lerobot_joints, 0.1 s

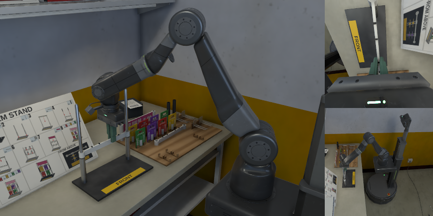R joints -25 41 79 0 60 119, 570 167 139, 0 0 -100, 100 -7 0, 5. Torso joints 467. Base. Camera -225 885 708, 56 -73 -38, -79 -61 1
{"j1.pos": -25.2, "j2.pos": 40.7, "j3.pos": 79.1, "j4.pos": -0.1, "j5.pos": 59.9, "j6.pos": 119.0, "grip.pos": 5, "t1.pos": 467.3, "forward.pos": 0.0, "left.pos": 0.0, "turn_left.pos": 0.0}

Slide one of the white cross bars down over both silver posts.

{"j1.pos": -25.2, "j2.pos": 41.3, "j3.pos": 79.3, "j4.pos": -0.1, "j5.pos": 59.1, "j6.pos": 118.9, "grip.pos": 0, "t1.pos": 467.2, "forward.pos": 0.0, "left.pos": 0.1, "turn_left.pos": 0.0}
